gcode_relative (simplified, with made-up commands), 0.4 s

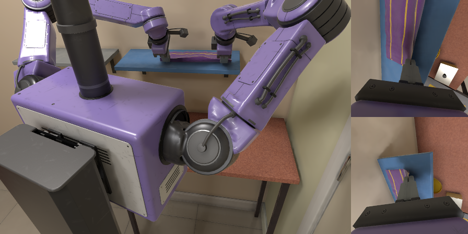R 596 -102 1164, 54 16 -83, -80 -23 -56, 2. L 532 117 1164, 53 16 -83, -80 -23 -56, 2. Base. Camera -252 -359 1536, 70 40 -59, 46 -89 -6

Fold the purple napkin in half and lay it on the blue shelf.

T1 G91 G1 X-0.7 Y-1.1 Z2.9 A0.0 B0.0 C0.0 S22.0
T2 G91 G1 X-1.2 Y-0.3 Z3.1 A-0.4 B-0.4 C0.0 S22.0
